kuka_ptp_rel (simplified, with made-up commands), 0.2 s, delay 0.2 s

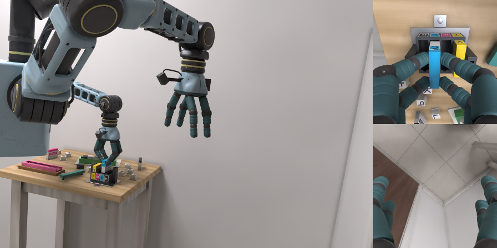R joints -4 135 17 109 -45 84 115, 399 -315 1134, 0 0 -100, 0 100 0, 112, tips 19 -66 131, 19 66 131, -19 66 131, -19 -66 131. L joints 91 66 -102 125 -97 80 -166, 388 229 895, 1 0 -100, -69 72 -1, 8, tips 19 12 130, 19 -13 130, -19 -13 130, -19 12 130. Torso joints 684. Base. Camera -35 -1015 1269, 52 84 -15, 85 -51 11

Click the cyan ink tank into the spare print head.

R: PTP_REL {A1 -0.17, A2 0.10, A3 0.10, A4 -0.10, A5 0.05, A6 -0.03, A7 0.00}
L: PTP_REL {A1 -0.57, A2 -0.15, A3 -0.25, A4 -0.31, A5 -0.56, A6 -0.53, A7 -0.04}
L: GRIP(0.0)
